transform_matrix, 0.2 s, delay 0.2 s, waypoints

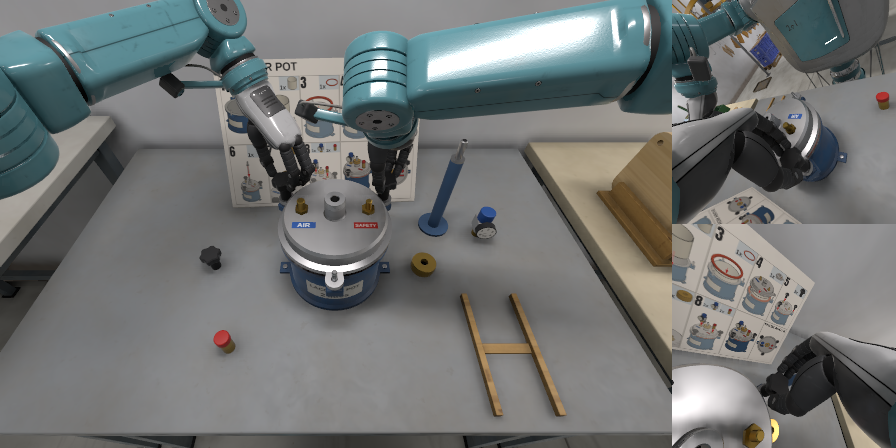R 558 -81 947, 0 1 -100, 85 -52 0, 33, tips 11 23 124, 19 71 125, 4 71 126. L 556 86 947, -1 0 -100, 63 78 -1, 33, tips 15 -22 124, 20 -70 126, 3 -69 125. Base. Head 0 50. Camera 178 0 1279, 64 0 -77, 0 -100 0
right matrix: 0.521 0.854 0.003 0.558 0.854 -0.521 0.005 -0.081 0.006 0.000 -1.000 0.947; gripper: 0.033; thumb: 0.011 0.023 0.124; index: 0.019 0.071 0.125; middle: 0.004 0.071 0.126
left matrix: -0.780 0.626 -0.005 0.556 0.626 0.780 -0.003 0.086 0.002 -0.006 -1.000 0.947; gripper: 0.033; thumb: 0.015 -0.022 0.124; index: 0.020 -0.070 0.126; middle: 0.003 -0.069 0.125
base: 0.000 0.000 0.000
head: -0.002 0.874

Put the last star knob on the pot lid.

right matrix: 0.531 0.847 0.002 0.558 0.847 -0.531 0.006 -0.094 0.006 -0.001 -1.000 0.992; gripper: 0.043; thumb: 0.014 0.017 0.124; index: 0.021 0.075 0.125; middle: 0.004 0.075 0.126
left matrix: -0.832 0.554 -0.004 0.550 0.554 0.832 -0.004 0.106 0.001 -0.005 -1.000 0.983; gripper: 0.054; thumb: 0.015 -0.012 0.124; index: 0.021 -0.081 0.126; middle: 0.004 -0.081 0.125
base: -0.001 -0.001 0.000
